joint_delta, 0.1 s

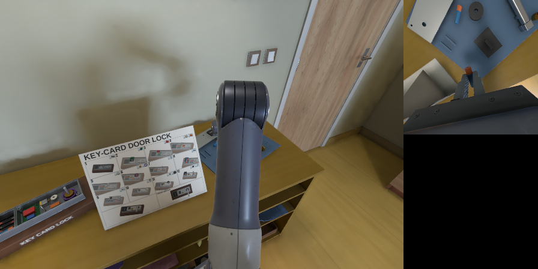R joints 38 44 68 1 67 -12, 485 -324 155, 1 1 -100, -44 -90 -1, 13. Torso joints 478. Base. Camera 12 105 734, 64 -43 -64, -55 -83 0

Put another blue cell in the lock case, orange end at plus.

R491416595501491398495 B500500500
